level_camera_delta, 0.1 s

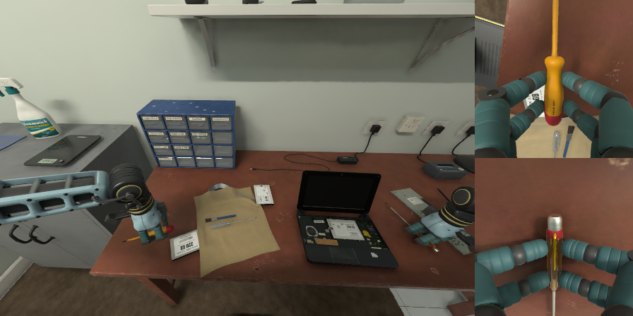R 634 581 261, 0 100 0, -99 0 -14, 9, tips 19 -12 108, 19 13 108, -19 12 107, -19 -12 108. L -243 493 247, 0 100 1, -28 0 96, 13, tips 19 15 130, 19 -14 131, -19 -17 131, -19 17 131. Base. Camera 580, 0 63 77, 100 0 0

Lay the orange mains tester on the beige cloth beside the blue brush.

R499472498500500500491t500505497i500492495m500493495r500507496 L500500500500500500487t500489495i500519491m500521491r500481492 B500500500
